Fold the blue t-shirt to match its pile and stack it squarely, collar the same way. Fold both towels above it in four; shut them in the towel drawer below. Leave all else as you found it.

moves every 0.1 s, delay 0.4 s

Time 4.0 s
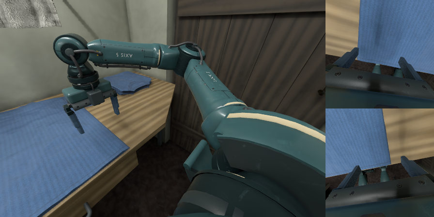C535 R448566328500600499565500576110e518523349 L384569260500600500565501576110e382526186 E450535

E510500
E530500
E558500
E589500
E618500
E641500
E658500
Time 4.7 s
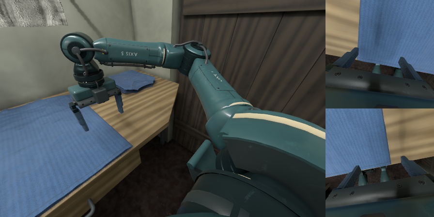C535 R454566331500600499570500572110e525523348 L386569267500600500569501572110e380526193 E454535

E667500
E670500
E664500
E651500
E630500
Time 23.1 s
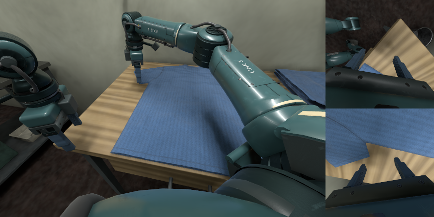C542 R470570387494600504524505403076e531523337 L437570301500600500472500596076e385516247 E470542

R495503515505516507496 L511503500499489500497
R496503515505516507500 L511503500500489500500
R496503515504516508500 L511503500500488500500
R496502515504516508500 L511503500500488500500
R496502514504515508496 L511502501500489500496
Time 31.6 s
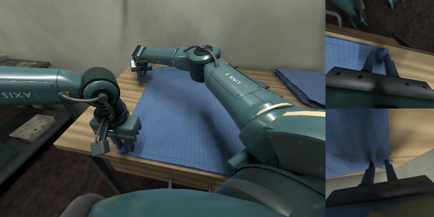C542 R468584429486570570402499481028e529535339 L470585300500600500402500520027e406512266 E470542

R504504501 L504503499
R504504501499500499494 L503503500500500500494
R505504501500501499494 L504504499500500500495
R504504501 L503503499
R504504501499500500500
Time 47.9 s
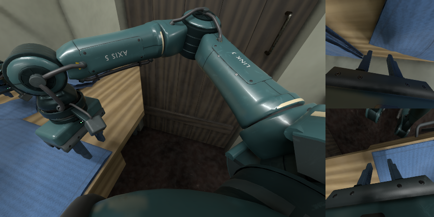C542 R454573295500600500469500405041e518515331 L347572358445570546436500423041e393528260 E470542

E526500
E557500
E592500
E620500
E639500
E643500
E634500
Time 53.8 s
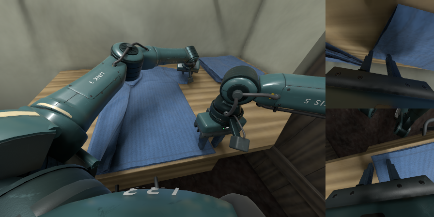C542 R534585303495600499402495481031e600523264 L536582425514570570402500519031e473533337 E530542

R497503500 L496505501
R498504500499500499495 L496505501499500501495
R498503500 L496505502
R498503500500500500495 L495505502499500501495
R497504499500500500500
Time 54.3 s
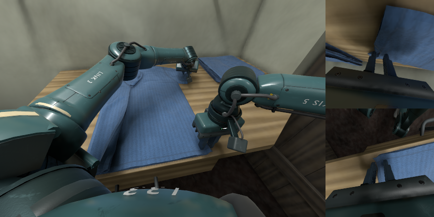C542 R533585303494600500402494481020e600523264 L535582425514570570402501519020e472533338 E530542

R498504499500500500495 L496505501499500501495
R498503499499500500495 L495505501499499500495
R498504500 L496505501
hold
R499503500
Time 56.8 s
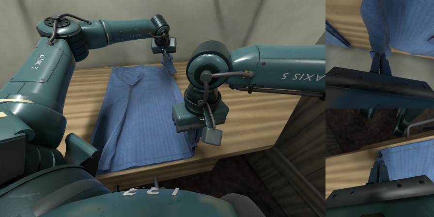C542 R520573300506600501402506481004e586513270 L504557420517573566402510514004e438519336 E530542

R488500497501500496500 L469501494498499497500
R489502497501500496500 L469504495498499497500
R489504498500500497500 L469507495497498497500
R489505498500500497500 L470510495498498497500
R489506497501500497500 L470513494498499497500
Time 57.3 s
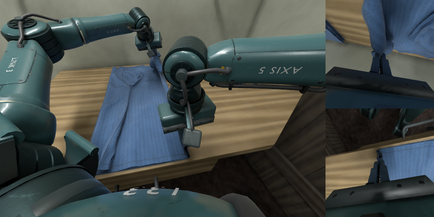C542 R515571299513599502403513481004e578510272 L487553417520574564402517511004e423519332 E530542

R490507498501500497500 L471516494498499498500
R490508498501500497500 L473516495498499498500
R491509498500500497500 L474518496498498498500
R491509498501500497500 L475519495498498497500
R492509498501500497500 L477519495
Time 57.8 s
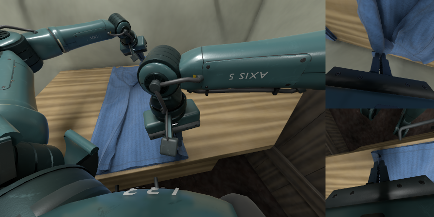C542 R509574297518598504404519481004e570509275 L471559414523575561403523508004e409524326 E530542

R492508498501500497500 L478519496499499498500
R493508498500500498500 L480519496499499498500
R493509499500499498500 L481519496499499498500
R494509499500500498500 L484517497
R495508499 L486516497499499499500
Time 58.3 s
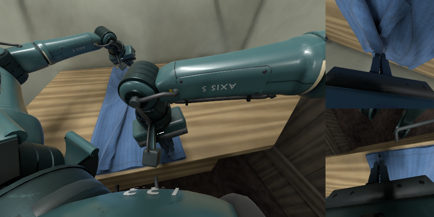C542 R504578296524597505405524482004e563510277 L459568412524576560404527505004e400530320 E530542

R498504499500500499500 L492510498
hold
R500500500 L500500500
hold
hold
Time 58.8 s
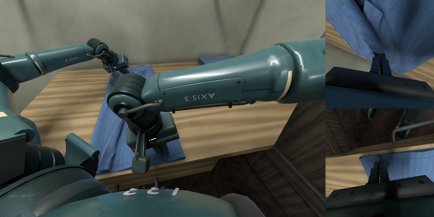C542 R501583296527596505406527482004e557511278 L450577410526576559405530503004e395534315 E530542

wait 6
R498501500500500501500 L497501500
R496501499500500502500 L493501500
R494501499500500503500 L491502500
R494501499500500503500 L491502500
R494502499500500503500 L491502500
R495502499499500503510 L492501500500500500506
R496501499499500502506 L494501500
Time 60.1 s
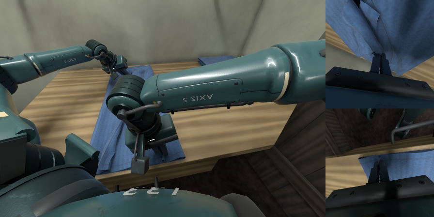C542 R500583296526597505405526481004e557512278 L448578410526576559405530503004e394535314 E530542

R497500499500500501508 L495500500500500500513
R497500499 L496500500
R498500500500500500517 L496500499500500500511
R498500500 L496500499
R498500499 L496500499
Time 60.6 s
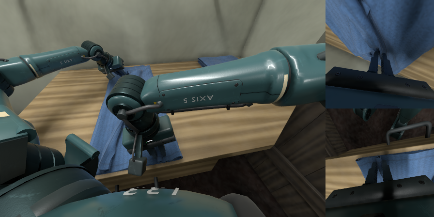C542 R497584295521598504404521481011e557513279 L444578410526576559405530503010e392536312 E530542

hold
R499500500
hold
hold
R500499500500500500510 L500498500500500500510
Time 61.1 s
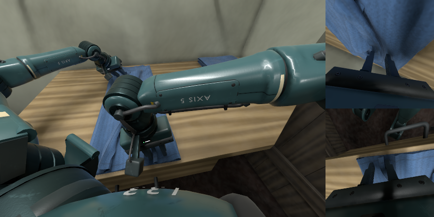C542 R496583295521598504404521481030e556513279 L442578410526576559405530503029e391536311 E530542

R500493500500500503500 L498491498
R500485500499500506517 L497482495500500500517
R500481499499500507500 L496477494
R501481500498500507500 L494477492
R511483501499500505500 L487483482497498503500
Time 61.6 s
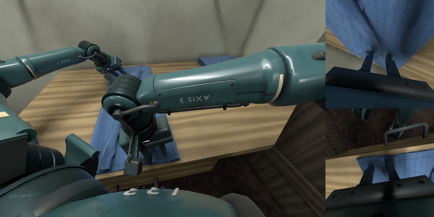C542 R496583295520598504404521481037e556513279 L442578409526576559405530503037e391536311 E530542

R521485503499500504500 L481488471494496506500
R527486503499500504500 L477490464492495507500
R528486504499500504500 L476490463492495507500
R528486504499500503500 L476490463492495507500e491510484
R527486504499500503500 L477490463492494507500e494512486
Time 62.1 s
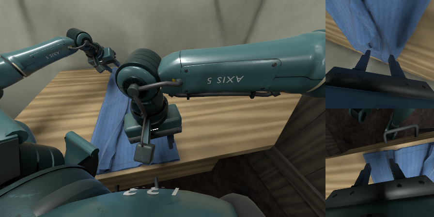C542 R499574295509600502402510481050e564511277 L438568403523579558404527501050e389537308 E530542

R527486504499500503500 L477490463492494507500
R525487504499500503500 L478490466493495507500
R516492502 L486494478495497504500
R506497501
L499501499
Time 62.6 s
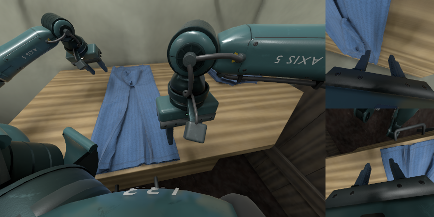C542 R513566297502600501402502481050e581510272 L425562384507588548402514489050e384541299 E530542

hold
E499500
E488498
E467496
E439493
E410490
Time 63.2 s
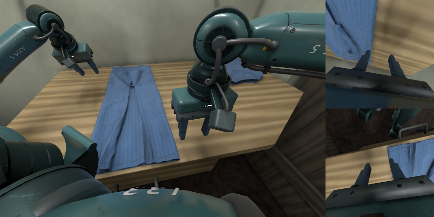C542 R519563298500600500402500481050e587510268 L420560376501590543402509485050e382543296 E530542

E383487
E360485
E342483
E331482
E326481
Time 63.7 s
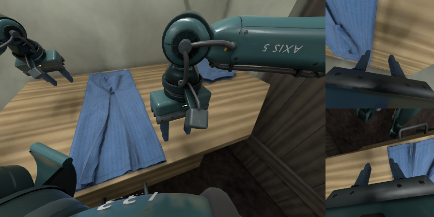C540 R505563300500600500408500461050e577511285 L392560357492590542407509465050e371544270 E518541

E328481
E338482
E353484
E374486
E400489
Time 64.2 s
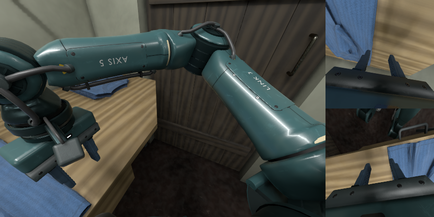C535 R451565281500600500465500406050e512513324 L333562238464590523462509408050e381546163 E471536

E431493
E461496
hold
hold
hold
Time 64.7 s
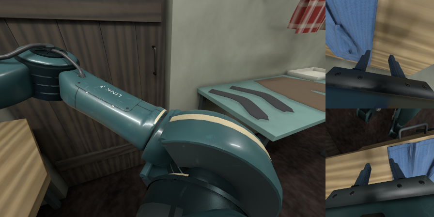C531 R428567233500600500539500408050e443515306 L372564120458590492536509407050e458547099 E428531

hold
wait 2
E503500
E519501
E545503
E578505
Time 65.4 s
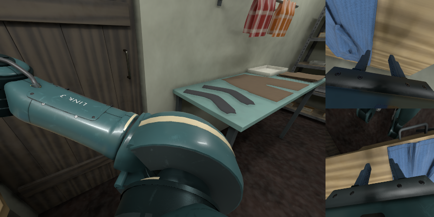C530 R428567223500600500551500414050e433515297 L388564104459590486548509413050e476548095 E420530

E609507
E635508
E652509
E659510
E656510
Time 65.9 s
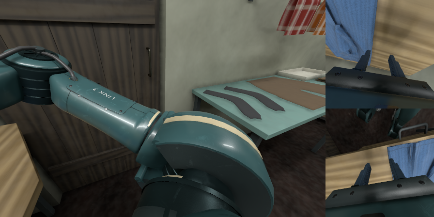C531 R429567238500600500533500406050e448515309 L365564129457590495529509405050e450547102 E432531

E643509
E620508
E590506
E555503
hold
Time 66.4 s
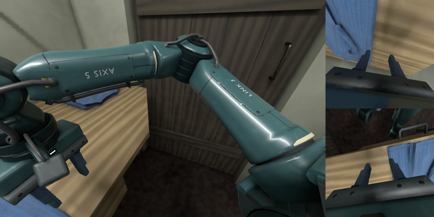C533 R457566285500600500456500410050e522514322 L335563254466590527453509412050e375546175 E477534

hold
hold
hold
hold
hold
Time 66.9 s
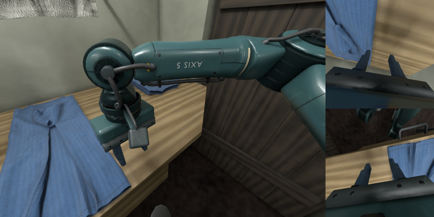C535 R482566297500600500425500434050e556513306 L357562315479590538423509437050e364546227 E500535

hold
B496499506
B489497516
B479494528
B471491540
B463488551
B457486561
B451484568
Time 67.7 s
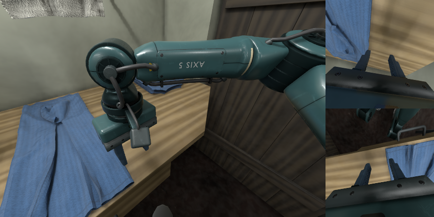C535 R482566297500600500425500434050e557513306 L358562316479590538422508438050e364546230 E500535

B448482574
B445481578
B444480580
B444481579
B446481577
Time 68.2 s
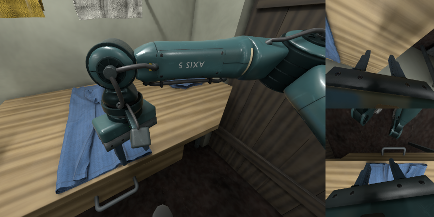C535 R482566297500600500425500434050e558513307 L358562316480590538422509438050e364546234 E500535

B449482572
B453484566
B459487558
B466489549
B474492538
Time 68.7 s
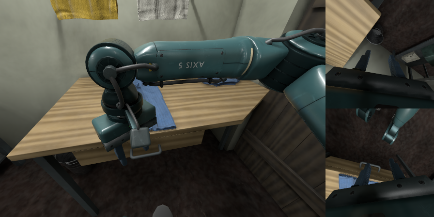C535 R482566297500600500425500434050e558513307 L358562316480590538422509438050e364546234 E500535

B482495526
B490497513
hold
hold
hold
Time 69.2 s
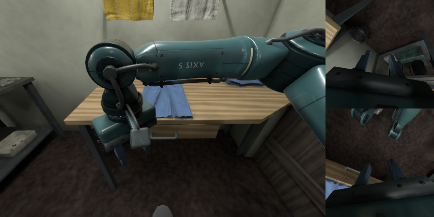C535 R482566297500600500425500434050e556513306 L358562316480590538422509438050e364546230 E500535

hold
hold
R505501508500507500500 L514502506499497499500
R510502515500515500500 L528503511498495498500
R513503519500519500500 L535504514498494497500
R513503519500519500500 L534504514498493496500
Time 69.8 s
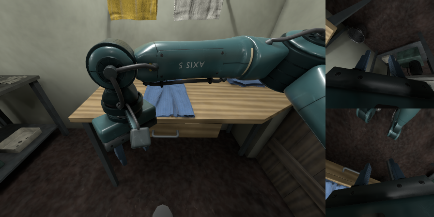C535 R482566297500600500425500434050e556513306 L358562316480590538422509438050e364546227 E500535

R513502519500518500500 L534504514498493496500
R513503519500518500500 L534503514498493497500
R512503519501519500500 L534504513498493497500
R512503519501519500500 L534504513498493497500
R513502519500518500500 L534504514498494497500
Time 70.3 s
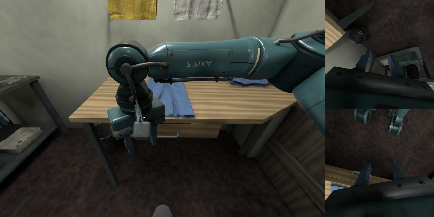C535 R487567304500600500411500454050e561513306 L370564321480592533428510431050e364541235 E500535

R513502518500518500500 L534504514498494497500
R512503518500518500500 L533504514498493496500e508484526
R512503518500518500500 L533504513498493496500e510484527
R512502519500518500500 L534503513498494497500
R512502519500518500497 L534504513498494497497
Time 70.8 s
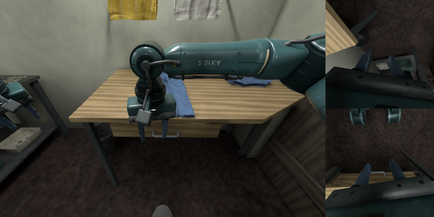C535 R494568314500600500401500486050e568514305 L388566328481594527438510422050e366535248 E500535

R512503519500518500500 L534504514498493497500
R513503518501519500500 L534504514498493497500
R513503518501519500500 L534504514498494497500
R512502519500518500500 L534503513498494496500
R512502519500518500500 L534503513498493496500
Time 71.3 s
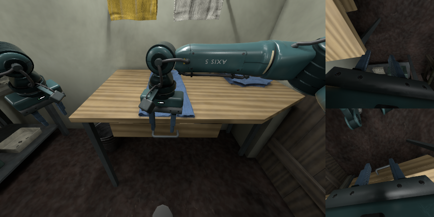C535 R500570324500600500402500520047e572515305 L406568335483596521449510415050e371528263 E500535

R512503518500518500500 L534504514498493497500
R512503518500518500500 L534504514498493497500e523493525
R513503519500518500500 L534504514498494497500
R513503519500518500500 L533503513498494497500
R512502519500518500500 L534504513498493497500
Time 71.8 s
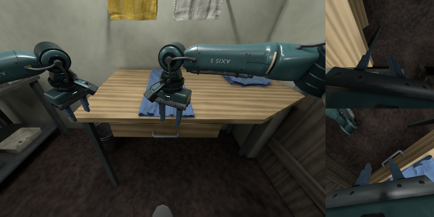C535 R507571334500600500414500551047e575515304 L424570342486598515461509408047e381524278 E500535

R512502518500519500500 L534504514498493497500
R513503518501519499500 L534504514498493497500
R513503519501518499500 L534503513498493497500
R512503519500518500500 L534503513498494497500
R512503519500518500500 L534504514498494497500
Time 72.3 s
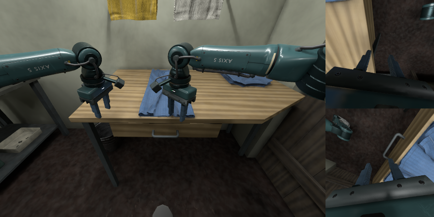C535 R514572343500600499436500577047e577517304 L442572349490599510473507404047e394522291 E500535

R512503518500518500500 L534504514498493496500
R512502518501518500500 L533504514498493496500
R512502519501518500500 L533504513498493497500
R512503519500518500500 L534504513498493497500
R512503517500517500500 L532503513499494497500
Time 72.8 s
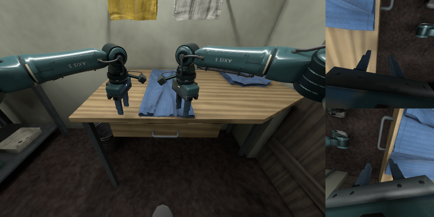C535 R520574353500600499465501594047e577518305 L460573356494600504485503401047e409523301 E500535

R507501511500511500500 L520502508
R502500504 L507501503500499500500
hold
hold
R503507500503500500496 L500506502502500499497
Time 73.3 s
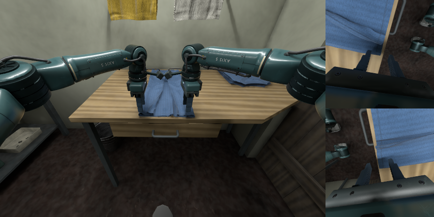C535 R527575363500600499498501600047e575520306 L477575363499600500498500400047e427525308 E500535

R505513501506500500495 L500512503505500499500
R507517501506500500500 L501515504506500500497
R506516500506500500500 L501514504506500500500
R504513500 L500512503
R501510500 L500509500
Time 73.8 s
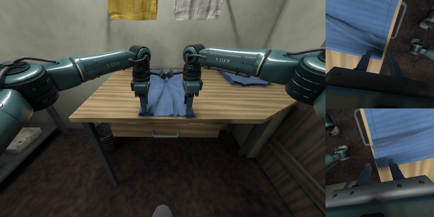C535 R528576364500600501501499600047e575520306 L479576365500600501499501400045e429526308 E500535

R500509500 L500507500
R500508500 L500506500
Re499498500 L499504500
R500501500
L500500500
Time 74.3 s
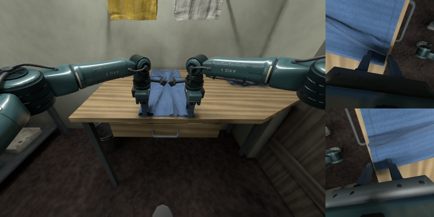C535 R530584364500600509501491600042e581522305 L479583366500600509499509400042e426529308 E500535

hold
hold
R500501500 L500501500
R500503500 L500503500
R500504500 L500504500
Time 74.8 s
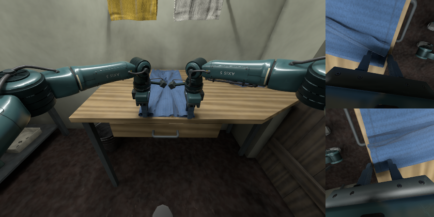C535 R530586364500600509501491600042e580522305 L479585366500600509499509400042e426529308 E500535

R500504500 L500504500
R500504500 L500504500
R500504500 L500504500
L500504500
R500503500
R500504500 L500505500
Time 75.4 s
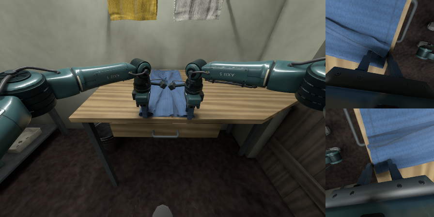C535 R530587364500600509501491600042e580523305 L479586366500600509499509400042e426530309 E500535

hold
R500504500
hold
L500504500
R500505500
hold
hold
R500504500 L500505500
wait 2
R500500501
hold
R500500503
R500501505
R500502505
R500504502
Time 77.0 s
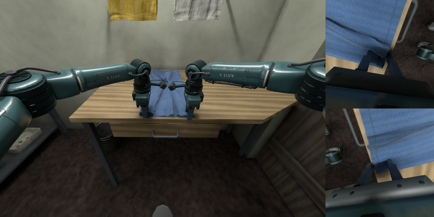C535 R530588364500600509501491600042e580523305 L479586366500600509499509400042e426530309 E500535

R500504501
hold
hold
hold
hold
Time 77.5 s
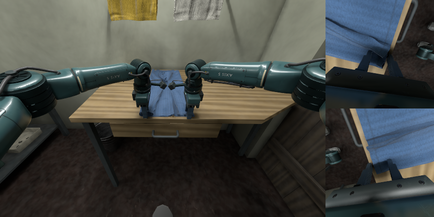C535 R530588366500600509501491600042e579524306 L479586366500600509499509400042e426530309 E500535

R500504500
R500505500
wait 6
R500504501500500500496 L500505500500500500494
R500504502 L500505501
R500505503500500500491 L500504504500500500493
R500505504
R500505503500500500494 L500504503500500500495
R500504503 L500505504
R500505502499500500494 L500505503499500500495
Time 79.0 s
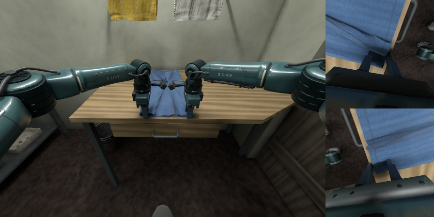C535 R530588366500600509501491600034e579524306 L479586366500600509499509400033e426530309 E500535

R500505503 L500505503
R501505503499500500495 L500505502499500500495
R501505503 L500505503
R500505502499500500495 L500505502499500500495
R500506503 L500505503
